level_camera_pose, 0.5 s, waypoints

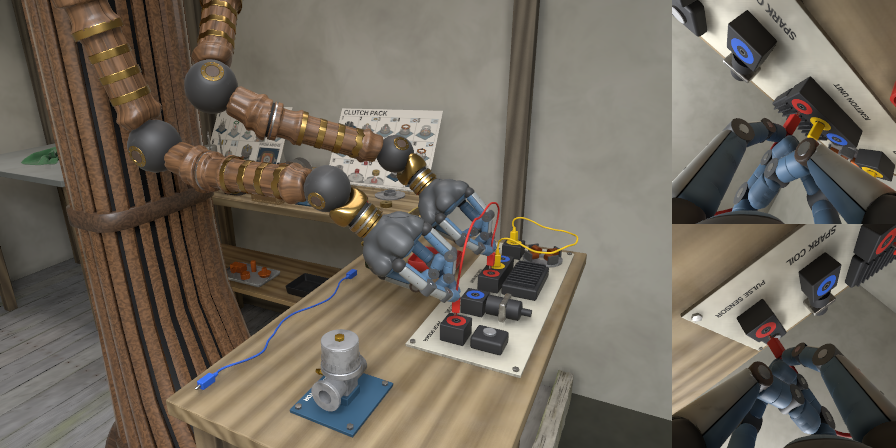R 180 425 807, 74 65 -19, 62 -76 -17, 0, tips 0 33 116, 10 0 176, 1 -8 151, -9 0 176. L 297 426 996, 64 65 -41, -54 76 37, 0, tips 0 -32 117, 10 0 175, 0 9 151, -10 0 175. Base. Camera 1323, -2 34 94, 100 5 0
R545606452574565481562424483000t500500500i500500500m500500500r500500500 L574606499564565459446576537000t500500500i500500500m500500500r500500500 B500500500

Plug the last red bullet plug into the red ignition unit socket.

R545610452574565481562424483000t500501505i480500486m500489490r520500486 L574610499t500498505i480500486m500513487r520500486
